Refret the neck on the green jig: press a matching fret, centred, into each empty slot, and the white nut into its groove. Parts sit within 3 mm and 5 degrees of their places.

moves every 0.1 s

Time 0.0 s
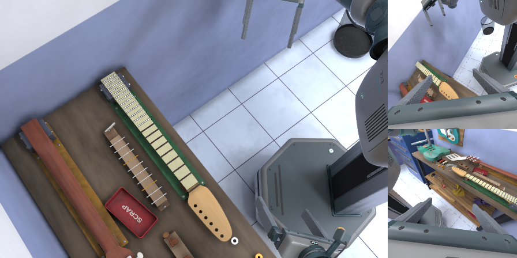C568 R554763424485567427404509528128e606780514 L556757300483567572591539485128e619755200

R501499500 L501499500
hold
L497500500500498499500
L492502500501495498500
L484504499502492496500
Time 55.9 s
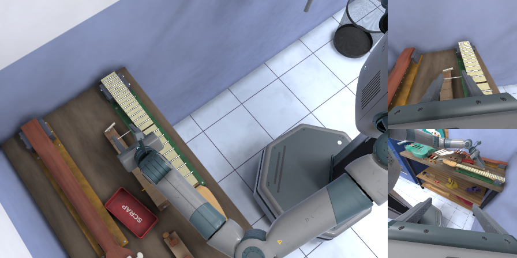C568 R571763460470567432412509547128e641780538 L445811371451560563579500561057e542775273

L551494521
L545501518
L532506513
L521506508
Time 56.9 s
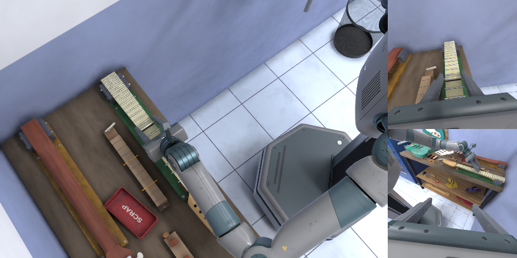C568 R571763460470567432412509548128e640780538 L461812378451560563579500561057e546778269

L501511499
L501517499
L501518499
L501515499
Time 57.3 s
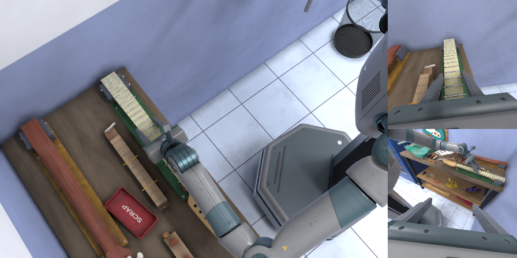C568 R571763460470567432412509547128e640780538 L461816378451560564579500561057e548780269

L501514499
L501508499
L501501499
L501499499
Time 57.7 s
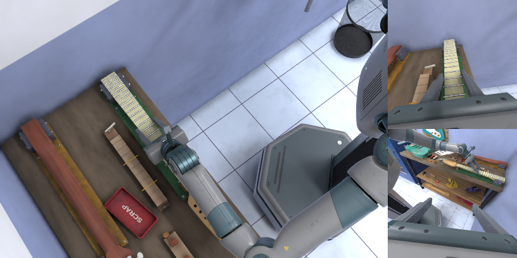C568 R571763461470567432412509548128e640780538 L461816378451559564579499561057e548780269

hold
hold
hold
hold
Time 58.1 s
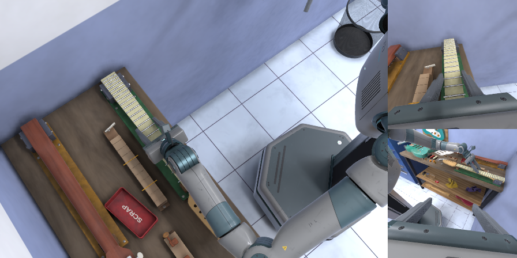C568 R571763460470567432412509548128e640780538 L461816378451560563579499561057e547780269

hold
L501499499500500501517
hold
hold
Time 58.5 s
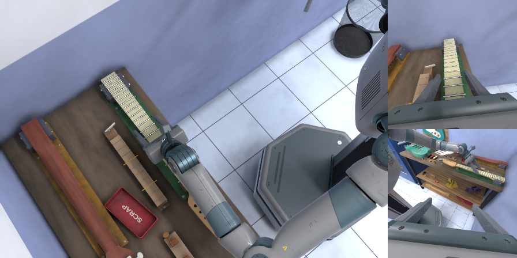C568 R571763460470567432412509548128e640780538 L461816377451560563579500561074e548780269

hold
L500496500499499500500
L498490500
L491483501499497500500
L481479502500496499500
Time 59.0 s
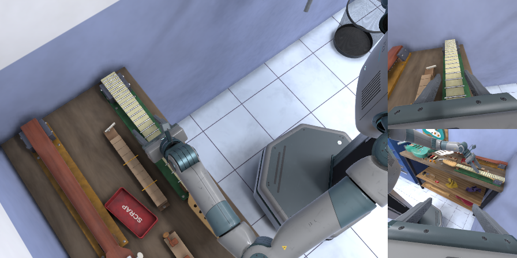C568 R571763460470567432412509548128e640780538 L460814377450561562578500562074e546779270

L468481503499494499500
L457487503499494499500
L451495504499493499485e477491533
L448502504499493499500
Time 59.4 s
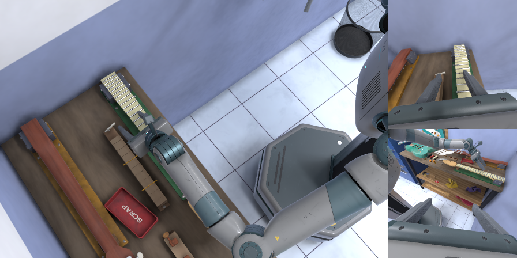C568 R571763460470567432413509548128e640780538 L446809379447562558574500568059e540776278

L452509504499493499500
L459514503499493500500
L470516501499494500500
L481515500
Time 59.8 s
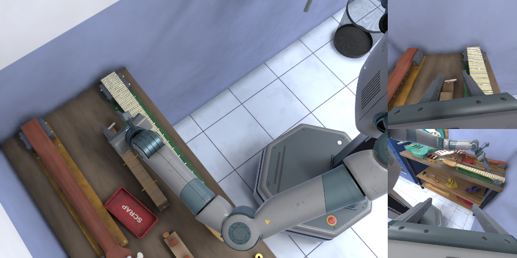C568 R571763461470567432412509548128e640780538 L430813380444564553568500573059e534775290

L490511499499497500500
L496506499
hold
hold
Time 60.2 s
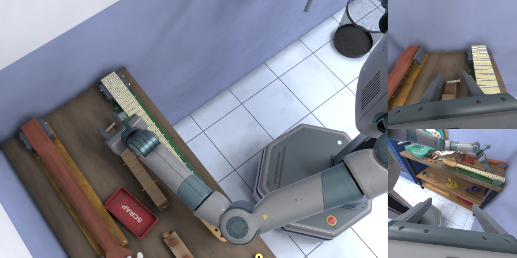C568 R571763460470567432412509548128e641780538 L427816380443564551566500575059e533776292

hold
hold
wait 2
L501507500
L501514500
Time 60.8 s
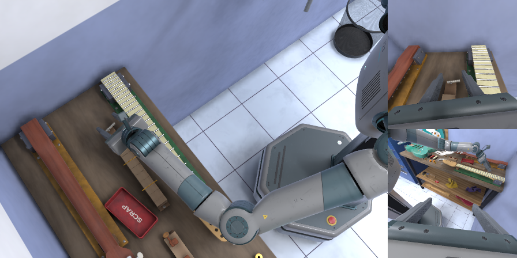C568 R571763460470567432412509548128e641780538 L427817380442564551566500575059e533776293

L501517500
L501513499
L501508498
L501504499501500500460
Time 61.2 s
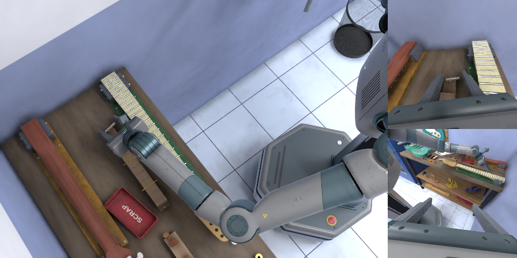C568 R571763461470567432412509548128e640780538 L427822380442564551566500575056e534778294

L501501499501500500460
L501500499500500500460
L501500499500500500490
L501500499500500500490
L501500499500500500490
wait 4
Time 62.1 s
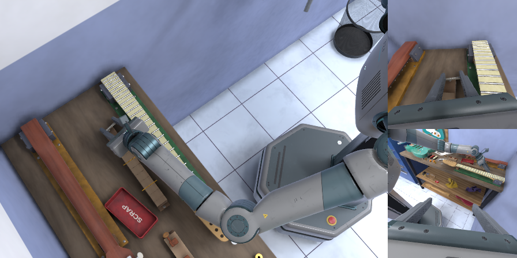C568 R571763461470567432412509548128e640780538 L427822380442564551566500575043e534779294

L501492499
L501484499
L504475497
L510473493500501500500
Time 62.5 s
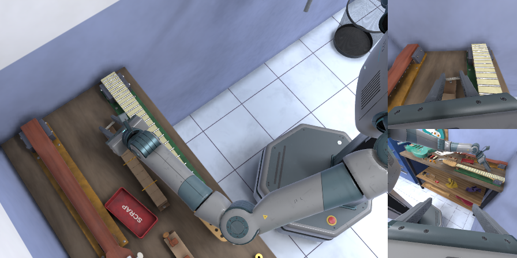C568 R571763461470567432412509547128e640780538 L428817380442564551566500575043e533777293

L522472484500503500500
L533473476501504500500
L542478468501504500500
L548484464501504500500
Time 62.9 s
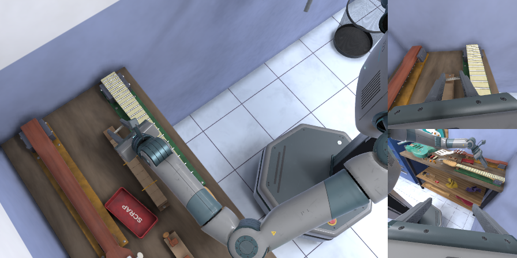C568 R571763460470567432412509547128e641780538 L439809372444563553569500573043e538775280

L551489463500504500500
L552492462500504499500
L552495463500504499500e533488449
L552498462500505499500e536486450
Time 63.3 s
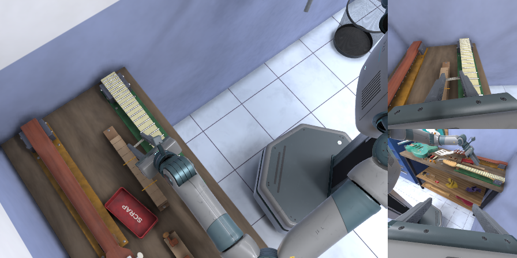C568 R571763460470567432412509547128e640780538 L457806359446564555572500570043e549772261

L553500462500505500500e538483451
L553501462500505500500e540480453
L553502462500504500500
L552503462500504499500
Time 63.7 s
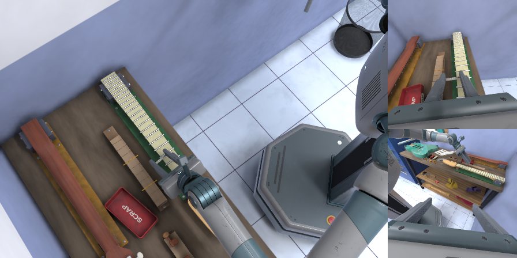C568 R571763460470567432412509547128e640780538 L475806345449564558575501566043e563766244

L552504462500504499500
L551504464501504499500
L546505467501504500500
L539506473500503500500
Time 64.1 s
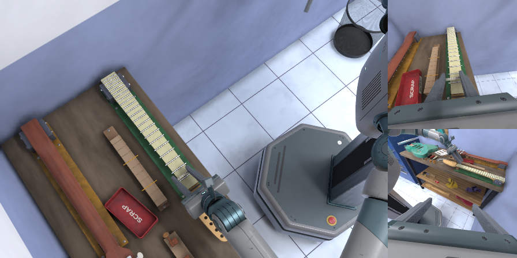C568 R571763460470567432412509547128e640780537 L492808333451563560578500563043e579754231

L528505480
L518503488
L509501494500501500500
hold
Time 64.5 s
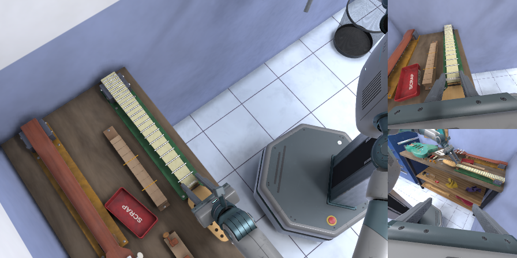C568 R571763460470567432412509548128e640780538 L498809329452563561579501561043e586748226

L502500499
hold
hold
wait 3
L503503498
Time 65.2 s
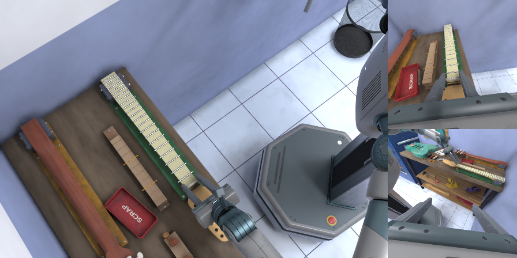C568 R571763460470567432412509548128e640780538 L498810329452563561579500561043e586747226

L504507496
L504510496
L503509498
L502508500
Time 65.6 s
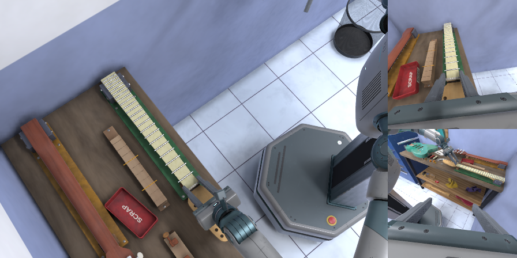C568 R571763460470567432412509548128e640780538 L499813327452563561579500561043e587747226

L501506500
L501504500
hold
hold
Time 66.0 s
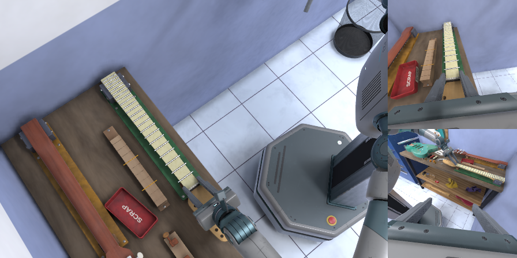C568 R571763460470567432412509548128e640780538 L499814328452563561579500561043e587748226

L501507500
L501512500
L501516500
L501517500
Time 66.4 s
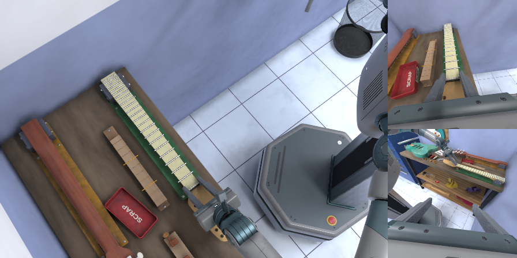C568 R572763460470567432412509547128e640780537 L499814328451561562579501561043e587749226

L501510500
L501502500
L501500500
hold
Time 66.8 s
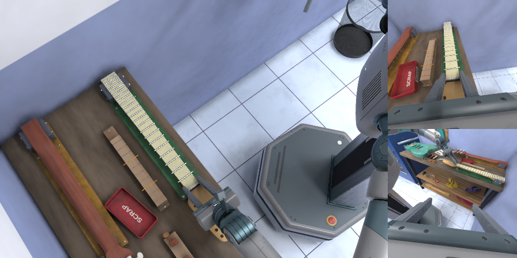C568 R571763460470567432412509548128e640780537 L499814328453563561579500561043e587748226

hold
L501500500500500500500
hold
hold
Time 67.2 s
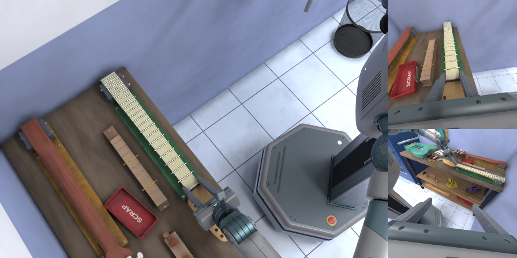C568 R571763460470567432412509548128e640780538 L499814328453563561579500561043e587748226

hold
L501505500
L501510500
L501515500
L501520500
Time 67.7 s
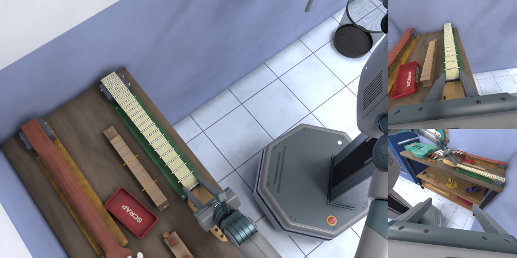C568 R572763460470567432412509547128e640780537 L499814328451562562579501561043e587749226

L501521500
hold
hold
L501510500
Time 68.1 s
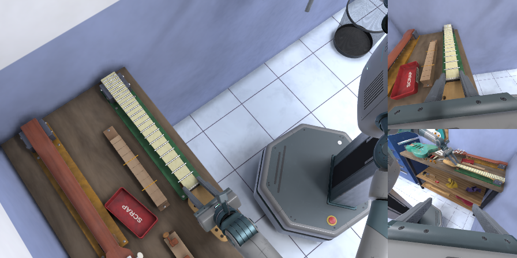C568 R572763460470567432412509547128e640780537 L499814328451561562579501561043e587749226

L501501500
L501499500
L501498500
L501497500
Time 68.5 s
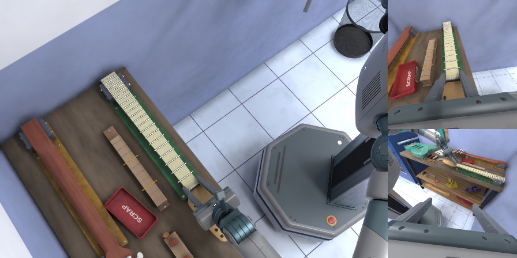C568 R571763460470567432413509548128e640780538 L499814328453564561579500561043e587748226

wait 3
L501498500
hold
L501499500
hold
hold
L501499500500500500516
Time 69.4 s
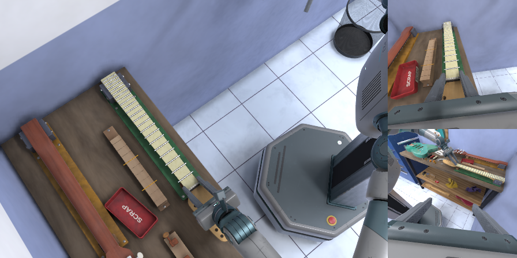C568 R571763460470567432412509548128e640780538 L499814328453564561579500561043e587749226

hold
hold
hold
L502495499
L503487499
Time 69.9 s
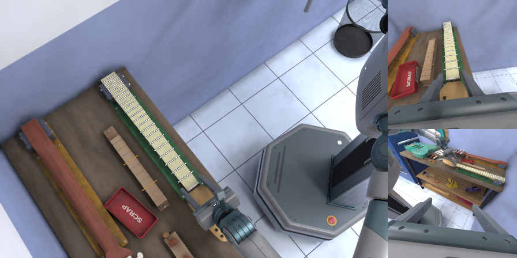C568 R571763460470567432412509548128e640780538 L499814328453564561579500561059e587748226

L506475495
L511465488
L516463480
L520468475
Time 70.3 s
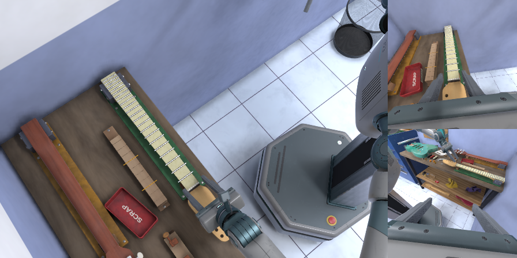C568 R571763460470567432412509548128e640780538 L501805325453564561579500561059e591739224

L519477476
L516486481
L510493488
hold
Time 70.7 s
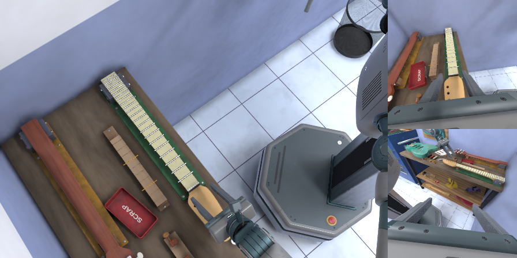C568 R571763460470567432412509548128e640780538 L507798317452564561579500561059e599727221

hold
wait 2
L502499500
hold
L503499501
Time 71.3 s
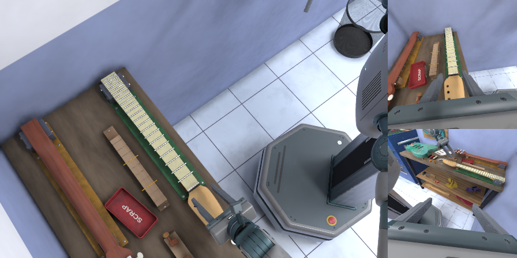C568 R571763460470567432412509548128e640780538 L508797316453564561579500561059e599727221

hold
hold
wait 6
L500499500
hold
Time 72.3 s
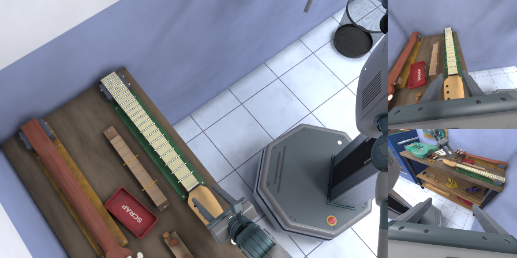C568 R571763460470567432412509548128e640780538 L508797316453564561579500561059e599727221

hold
hold
L500501502498500498460
L498502505495500496460
L495505508491500493460
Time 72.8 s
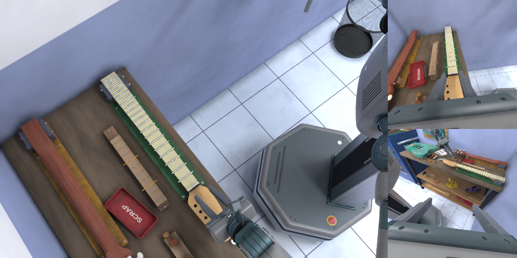C568 R571763460470567432412509548128e640780538 L508798317454566560579500561023e598729221

L493506510487500490500
L492508511484500488500
L491509512482500487500e450546523
L492511512481500487500e445544530
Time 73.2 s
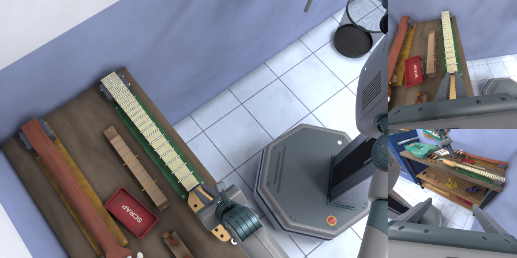C568 R571763460470567432412509548128e640780538 L505801321464581547579499561014e586743226

L492511511481500486500
L493512510481500486500
L494514510481500486500
L496515508481500486500
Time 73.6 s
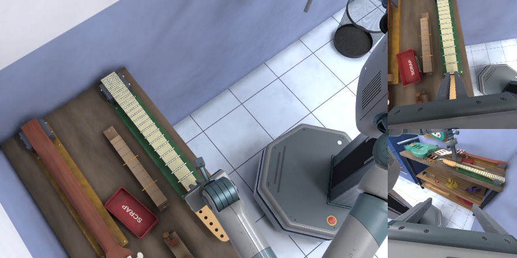C568 R571763460470567432412509548128e640780537 L501806325480594528579499561014e566755239

L497516506481500487500
L499516503483500488500
L500515501485500490500
L501512499488500492500
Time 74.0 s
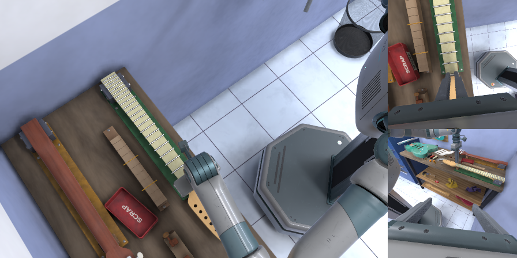C568 R571763460470567432412509548128e641780537 L500811327493599510579500561014e551760253

L502509499492500495500
L502507499496500497500
L502508498
L501511499
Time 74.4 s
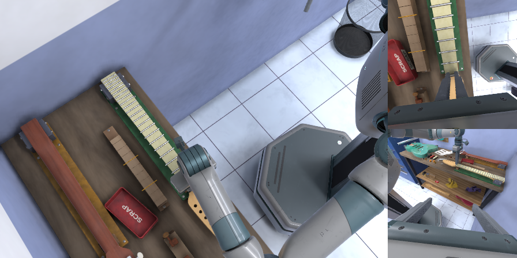C568 R571763460470567432412509548128e641780537 L500815326500600500579500561014e548762257

L501514499
L501517500
L501522499
L501526499
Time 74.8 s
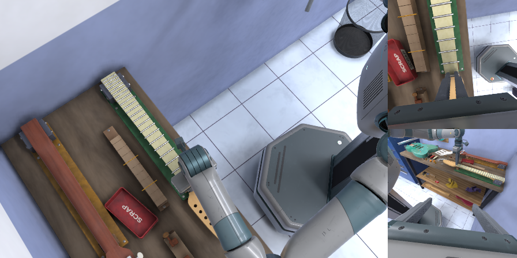C568 R572763461470567432412509547128e640780537 L500815326499600500579501561014e548762257

L501530499
hold
L501529499
L501520499
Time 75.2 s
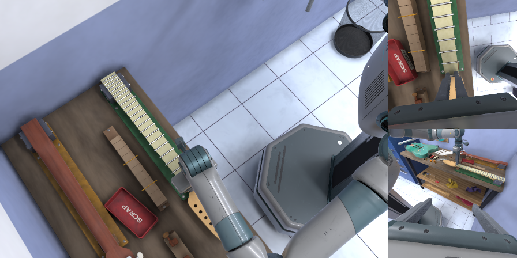C568 R573763461470567432412509547128e640780537 L500815326498600501579501561014e548762257

L501510499
L501503499
L501498499
L501497500
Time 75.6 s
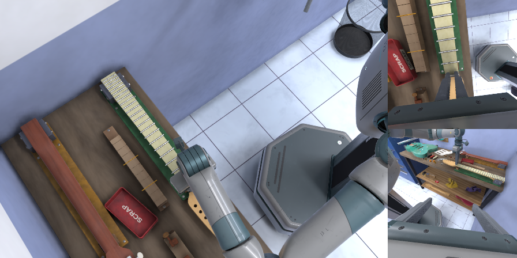C568 R571763461470567432413509548128e640780537 L500815326501600500579500561014e548762257

hold
hold
hold
hold
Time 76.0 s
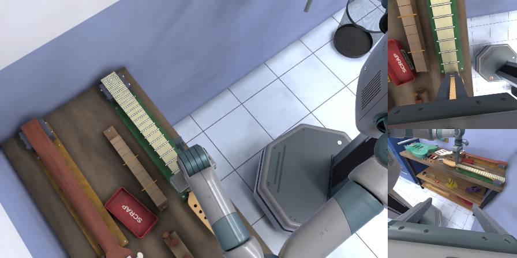C568 R571763460470567432412509548128e640780538 L500815326500600500579500561014e548762257

L501494500502500502540
L500489500505500504540
L500485500508500507540
L501484499512500509513
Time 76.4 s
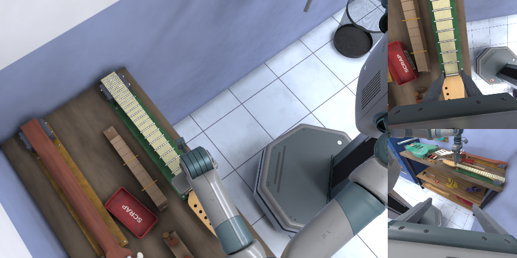C568 R571763460470567432412509547128e640780537 L500812327496600505579500561055e550760254

L503483498514500511500
L504481495516500511500
L506481492517500512500
L508482490517500512500
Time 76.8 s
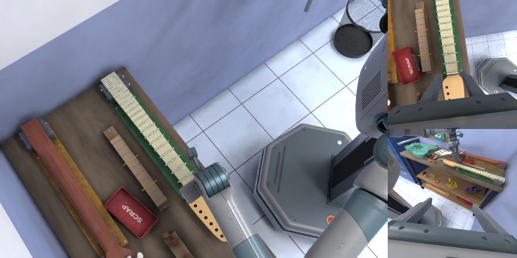C568 R571763460470567432412509547128e641780537 L501806325482596523579500561060e562757242

L510484488517500513500
L511486487517500513500
L511488487517500512500
L512490487517500512500
